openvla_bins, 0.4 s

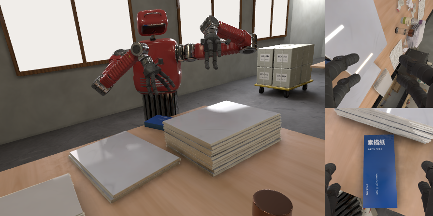R 2 -90 1102, 49 87 -1, -58 31 -75, 126, tips 18 -74 147, 18 74 147, -18 74 147, -18 -74 147. L 224 -207 958, -4 85 -53, -3 -53 -85, 60, tips 18 38 146, 18 -38 147, -18 -38 147, -18 38 147. Camera 455, -9 -95 -31

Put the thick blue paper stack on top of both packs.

130 155 137 128 128 128 255 128 128 128 128 128 128 128 128 128 128 128 128 130 155 137 128 128 128 121 128 128 128 128 128 128 128 128 128 128 128 128
